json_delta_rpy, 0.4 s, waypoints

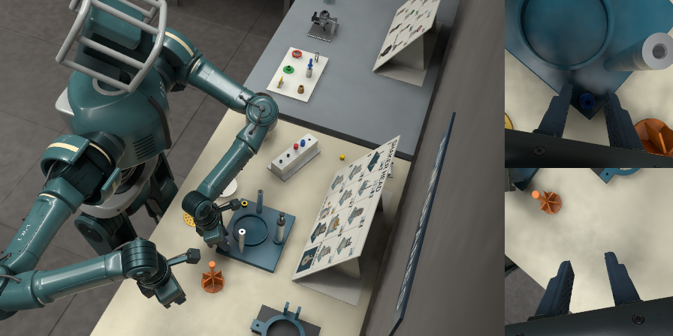R 362 -357 1168, 15 22 -96, 82 -57 0, 36. L 347 -61 909, 30 18 -94, 51 -86 0, 37. Base. Camera 680 -784 2294, -21 57 -79, 92 38 3

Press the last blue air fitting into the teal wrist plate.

{"right": {"position": {"x": -0.8, "y": 0.0, "z": 0.1}, "rotation": {"roll": 0.3, "pitch": 0.0, "yaw": 0.5}}, "left": {"position": {"x": -0.3, "y": 0.1, "z": 9.3}, "rotation": {"roll": -0.3, "pitch": 0.0, "yaw": 0.3}, "grip": 0.37}, "base": {"forward": 0.3, "left": -0.1, "turn_left": 0.0}}
